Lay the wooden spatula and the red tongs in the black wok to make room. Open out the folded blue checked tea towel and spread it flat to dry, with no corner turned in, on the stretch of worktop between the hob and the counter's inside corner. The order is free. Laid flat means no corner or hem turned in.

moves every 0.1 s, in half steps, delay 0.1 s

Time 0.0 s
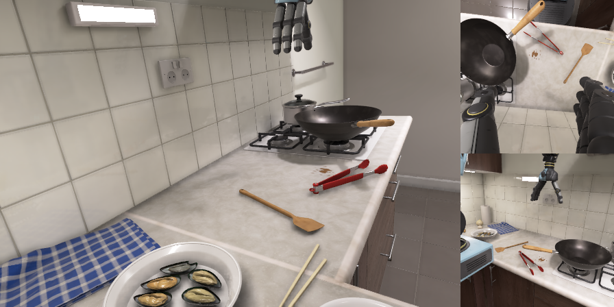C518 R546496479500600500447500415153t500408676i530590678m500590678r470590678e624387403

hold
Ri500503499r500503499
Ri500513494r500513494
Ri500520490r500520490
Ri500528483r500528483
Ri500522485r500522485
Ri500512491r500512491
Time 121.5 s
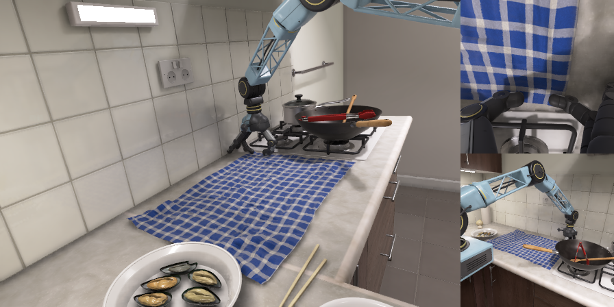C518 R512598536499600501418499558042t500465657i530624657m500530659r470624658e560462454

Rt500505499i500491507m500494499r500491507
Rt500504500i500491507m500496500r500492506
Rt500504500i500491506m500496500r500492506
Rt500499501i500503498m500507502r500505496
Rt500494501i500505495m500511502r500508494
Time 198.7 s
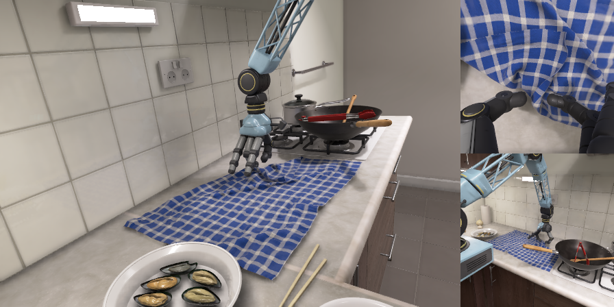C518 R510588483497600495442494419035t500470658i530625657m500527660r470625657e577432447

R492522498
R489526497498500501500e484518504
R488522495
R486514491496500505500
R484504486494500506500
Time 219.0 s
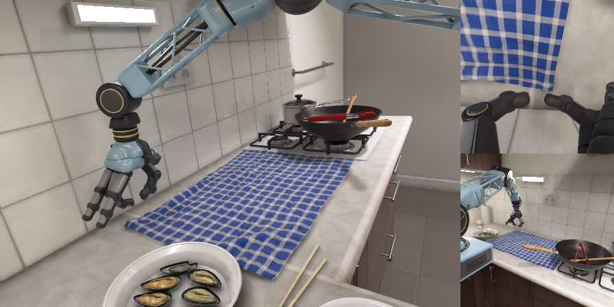C518 R420583422491600503444498417025t500475658i530625657m500523660r470622659e532466407

R486500482499502503500
hold
hold
R501500502500500500500
hold
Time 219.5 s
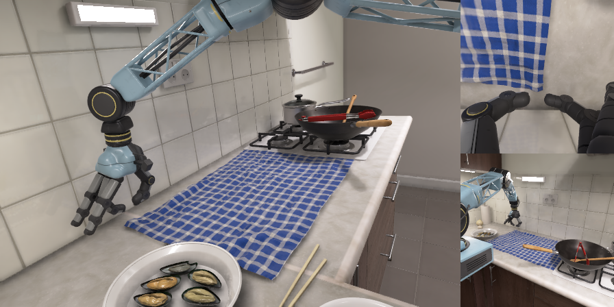C518 R418584419489599503442496419025t500475658i530625657m500523660r470622659e531469404

R504500503
R510500515
R521500532
R535502549499500498500
R542502561
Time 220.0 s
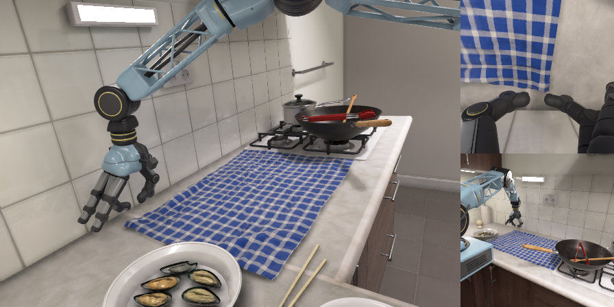C518 R421584423490599503442497419025t500475658i530625657m500523660r470622659e532467406

R548504569499500498500
R549506571498500496500
R547506568
R544510561e518486534
R537516553499500498500e515494528
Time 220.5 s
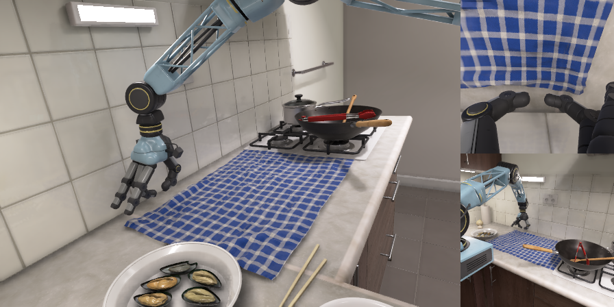C518 R434586442491600502442497419025t500475658i530625657m500523660r470622659e538461417

R532518547e511500526
R525518539499500498500
R520514525
R510508515
R503502505
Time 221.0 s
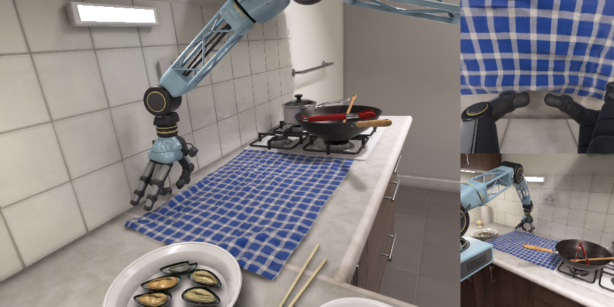C518 R441590452492600501442497419025t500475658i530625657m500523660r470622659e541460424

hold
hold
hold
R500490504499498498500t500498500m500502500
R501480506500496496500t500495500m500505500
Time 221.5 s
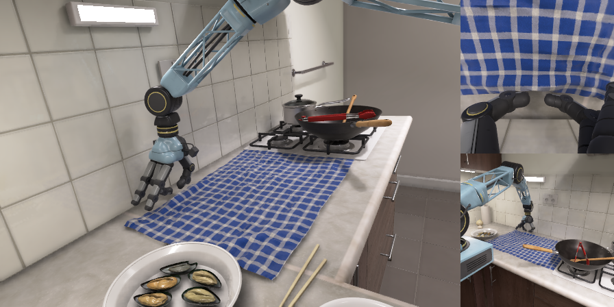C518 R441590452493600501442497418025t500475658i530625657m500523660r470622659e541460424

R500476509499496494500t500491500m500509500
R501480506t500489501m500511501
R500488504t500488506m500512506
R501496502499500498500t500488511m500511511
Rt500489514m500511515
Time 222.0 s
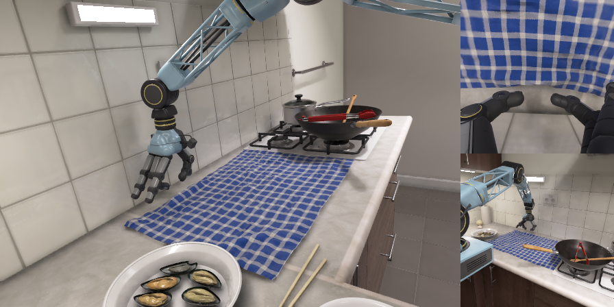C518 R441585454496600500444498417051t500462661i530625657m500536664r470622659e542460425

Rt500490513m500507511
Rt500490508m500510507
Rt500490504m500511503
Rt500490500m500512501
Rt500489499m500512500
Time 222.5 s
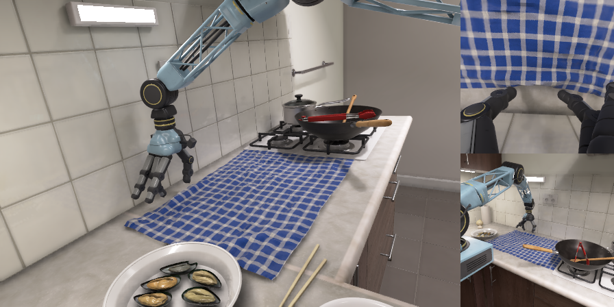C518 R441585454496600500444498417085t500445677i530625657m500553678r470622659e541461425

Rt500489500m500511500
Rt500492500m500507500
hold
hold
R500508500
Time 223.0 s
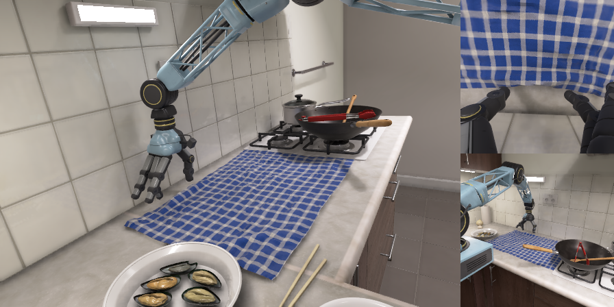C518 R441585454496600500444498417108t500433676i530625657m500565678r470622659e541461425

R500518500
R502524499
R502520499501498502500
R500510500
hold
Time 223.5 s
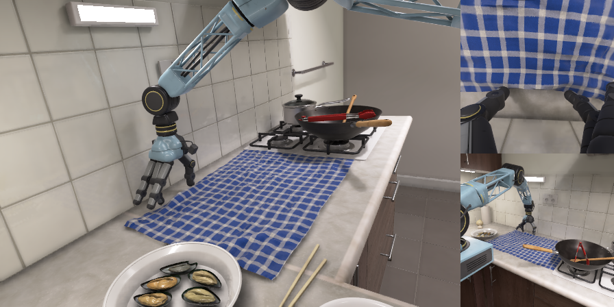C518 R441590453496600500444498417109t500433676i530625657m500565678r470622659e541463425

hold
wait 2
R500504500
R500506500
R502506499
R502504499
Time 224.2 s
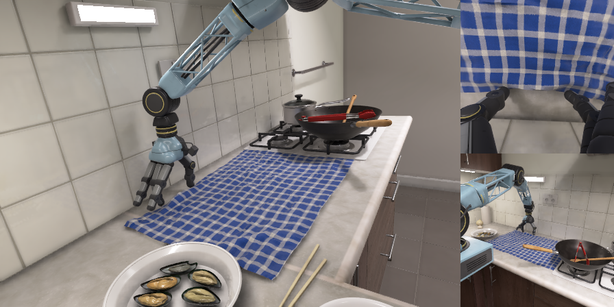C518 R441591454496600501445498417109t500433676i530625657m500565678r470622659e540464426

R500506500500502500500
R500506500
R500506500
R500506500
R500506500
